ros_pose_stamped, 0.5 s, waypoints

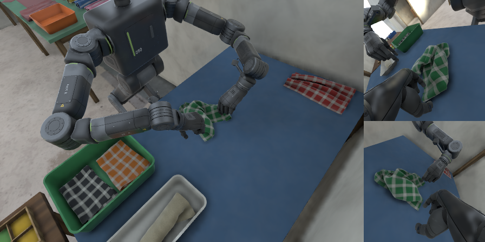R 458 -147 97, 0 0 -100, 26 97 0, 28, tips 15 17 125, 15 76 126, 6 43 74, -10 40 66, -22 39 60. L 476 68 36, 0 0 -100, 37 93 0, 25, tips 15 -19 124, 15 -75 125, 7 -43 74, -10 -40 67, -21 -39 60. Base. Camera 778 -454 740, -48 39 -79, 74 66 -12
right_pose: {position: {x: 0.4583, y: -0.1466, z: 0.0972}, orientation: {x: 0.130, y: 0.992, z: 0.000, w: 0.000}}
right_gripper: {position: 0.0275}
right_thumb: {thumb_x: 0.0152, thumb_y: 0.0170, thumb_z: 0.1246}
right_index: {index_x: 0.0153, index_y: 0.0760, index_z: 0.1257}
right_middle: {middle_x: 0.0065, middle_y: 0.0431, middle_z: 0.0737}
right_ring: {ring_x: -0.0099, ring_y: 0.0402, ring_z: 0.0661}
right_little: {little_x: -0.0216, little_y: 0.0395, little_z: 0.0597}
left_pose: {position: {x: 0.4761, y: 0.0677, z: 0.0363}, orientation: {x: -0.187, y: -0.982, z: -0.001, w: 0.002}}
left_gripper: {position: 0.0246}
left_thumb: {thumb_x: 0.0148, thumb_y: -0.0193, thumb_z: 0.1242}
left_index: {index_x: 0.0151, index_y: -0.0746, index_z: 0.1251}
left_middle: {middle_x: 0.0065, middle_y: -0.0432, middle_z: 0.0741}
left_ring: {ring_x: -0.0097, ring_y: -0.0401, ring_z: 0.0665}
left_little: {little_x: -0.0213, little_y: -0.0388, little_z: 0.0596}
base: {forward: 0.0000, left: 0.0000, turn_left: 0.000}

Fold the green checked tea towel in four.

right_pose: {position: {x: 0.4584, y: -0.1465, z: 0.0972}, orientation: {x: 0.130, y: 0.992, z: 0.000, w: 0.000}}
right_thumb: {thumb_x: 0.0150, thumb_y: 0.0172, thumb_z: 0.1248}
right_index: {index_x: 0.0149, index_y: 0.0752, index_z: 0.1257}
right_middle: {middle_x: 0.0065, middle_y: 0.0428, middle_z: 0.0731}
right_ring: {ring_x: -0.0100, ring_y: 0.0403, ring_z: 0.0656}
right_little: {little_x: -0.0211, little_y: 0.0393, little_z: 0.0589}
left_pose: {position: {x: 0.4758, y: 0.0679, z: 0.0149}, orientation: {x: -0.191, y: -0.982, z: -0.001, w: 0.002}}
left_gripper: {position: 0.0248}
left_thumb: {thumb_x: 0.0146, thumb_y: -0.0194, thumb_z: 0.1242}
left_index: {index_x: 0.0144, index_y: -0.0742, index_z: 0.1251}
left_middle: {middle_x: 0.0065, middle_y: -0.0432, middle_z: 0.0746}
left_ring: {ring_x: -0.0098, ring_y: -0.0401, ring_z: 0.0667}
left_little: {little_x: -0.0205, little_y: -0.0388, little_z: 0.0597}
base: {forward: 0.0000, left: -0.0001, turn_left: 0.000}
